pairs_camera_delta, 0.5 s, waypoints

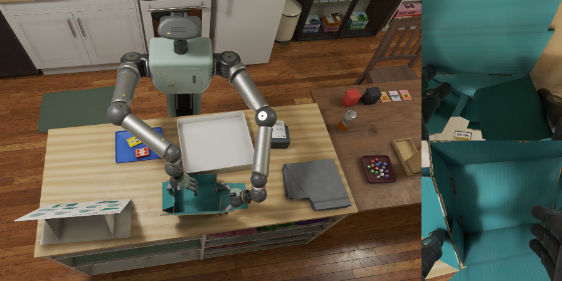R -129 242 1547, 12 55 83, 99 -12 -7, 104, tips 0 -67 143, 23 55 147, 0 55 147, -23 55 147. L 45 304 1616, -75 24 61, -11 87 -49, 103, tips 0 64 145, 23 -71 146, 0 -56 147, -23 -83 141. Base. Camera 1584, 4 -49 -87

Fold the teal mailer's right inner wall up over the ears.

R: position x=+38 y=+9 z=+11 rotation rx=+1.1 ry=-6.1 rz=+3.0 grip=+22 thumb thumb_x=+0 thumb_y=-16 thumb_z=-2 index index_x=+0 index_y=+19 index_z=-1 middle middle_x=+0 middle_y=+18 middle_z=+0 ring ring_x=+0 ring_y=+18 ring_z=+0 | L: position x=+0 y=+1 z=+3 rotation rx=-1.1 ry=-0.1 rz=+0.1 grip=-16 thumb thumb_x=+0 thumb_y=-5 thumb_z=+1 index index_x=+0 index_y=+6 index_z=+2 middle middle_x=+0 middle_y=+0 middle_z=+0 ring ring_x=+0 ring_y=+0 ring_z=+0 | base forward=+0 left=+0 turn_left=+0.0
